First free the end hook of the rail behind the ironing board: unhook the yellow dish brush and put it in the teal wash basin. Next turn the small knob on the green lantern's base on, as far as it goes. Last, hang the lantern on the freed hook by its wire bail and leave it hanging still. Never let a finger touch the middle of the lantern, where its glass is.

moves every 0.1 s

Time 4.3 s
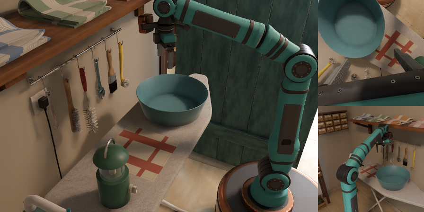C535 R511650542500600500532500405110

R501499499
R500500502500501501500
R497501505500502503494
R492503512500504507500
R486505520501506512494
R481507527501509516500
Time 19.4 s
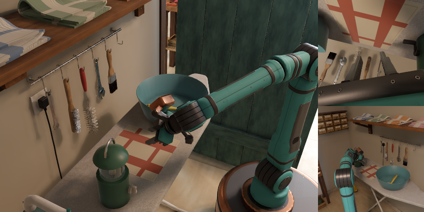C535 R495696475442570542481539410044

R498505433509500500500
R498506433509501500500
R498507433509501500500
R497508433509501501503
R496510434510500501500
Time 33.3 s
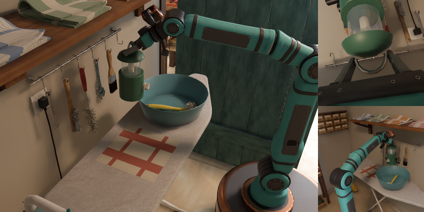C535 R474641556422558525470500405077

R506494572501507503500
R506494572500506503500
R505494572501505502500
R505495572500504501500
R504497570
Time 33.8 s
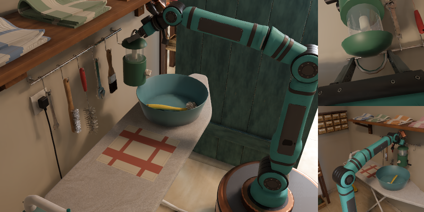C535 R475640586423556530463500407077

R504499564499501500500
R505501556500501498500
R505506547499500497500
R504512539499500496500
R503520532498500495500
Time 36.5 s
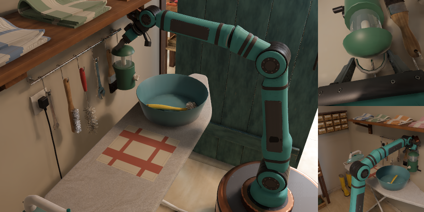C535 R458662610437572530457500410077

R498508501
R502508499
R503506499
hold
R502499499
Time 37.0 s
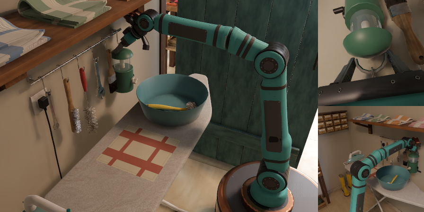C535 R457667610437572530456500410077

hold
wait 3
R502496498
R503496497
hold
hold
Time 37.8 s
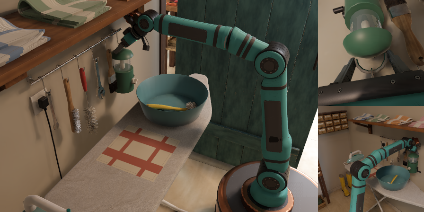C535 R457667610437572530456500410077

hold
hold
R501499499500500500523
hold
R501501500500500500500
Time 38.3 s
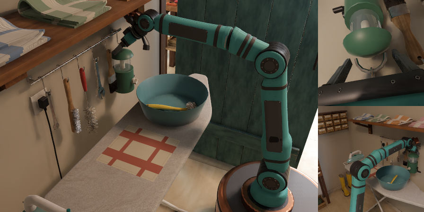C535 R457666610437572530456500410100

hold
R503498499
R508494496
R517490492
R528484486
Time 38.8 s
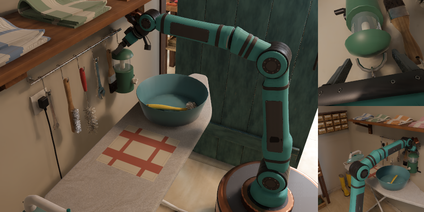C535 R460665608437572530456500410100

R540483481
R550485476
R554490474
R553494474
R544497478
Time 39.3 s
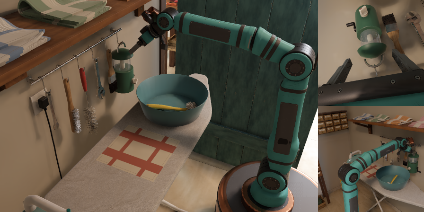C535 R478661600437571531456500410100

R532498484
R520499491
hold
hold
R502498499
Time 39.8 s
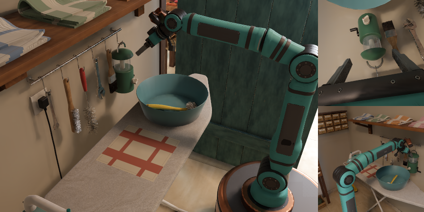C535 R486661596437572530456500410100

hold
hold
hold
hold
hold
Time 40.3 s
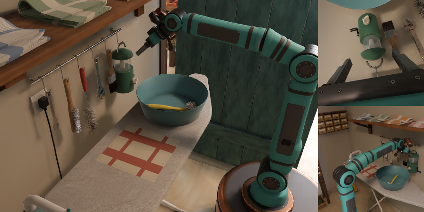C535 R486661596437572530456500410100

hold
hold
hold
hold
hold
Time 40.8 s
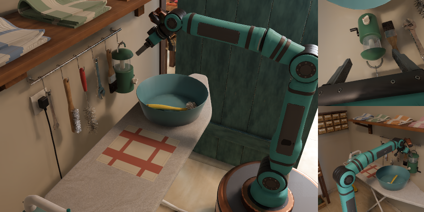C535 R486661596437572530456500410100

done
